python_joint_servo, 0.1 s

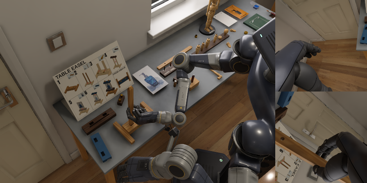R joints 13 57 -113 90 -36 -89 20, 541 -20 205, 82 -57 -1, 57 82 1, 18, tips 15 29 124, 23 62 126, 6 63 124, -10 43 56, -22 41 51. L joints 81 89 -48 106 85 -96 22, 421 365 427, 0 0 -100, -100 0 0, 96, tips 15 12 123, 21 -106 124, 4 -106 125, -13 -107 122, -28 -104 102. Torso joints 626. Base. Camera 363 648 1268, 13 -59 -80, -98 -21 0
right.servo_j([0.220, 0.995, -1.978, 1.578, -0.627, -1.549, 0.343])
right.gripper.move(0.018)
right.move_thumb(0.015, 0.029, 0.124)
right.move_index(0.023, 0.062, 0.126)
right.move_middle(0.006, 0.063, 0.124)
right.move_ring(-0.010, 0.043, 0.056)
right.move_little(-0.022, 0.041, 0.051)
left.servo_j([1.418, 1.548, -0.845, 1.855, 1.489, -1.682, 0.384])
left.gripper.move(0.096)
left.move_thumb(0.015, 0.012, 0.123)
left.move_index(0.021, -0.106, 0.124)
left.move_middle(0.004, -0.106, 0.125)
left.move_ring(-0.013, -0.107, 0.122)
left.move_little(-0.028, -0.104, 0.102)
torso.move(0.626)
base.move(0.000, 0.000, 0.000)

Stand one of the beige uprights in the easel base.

right.servo_j([0.220, 0.981, -1.990, 1.559, -0.638, -1.543, 0.357])
right.gripper.move(0.003)
right.move_thumb(0.018, 0.056, 0.113)
right.move_index(0.021, 0.046, 0.120)
right.move_middle(0.006, 0.051, 0.119)
right.move_little(-0.021, 0.041, 0.052)
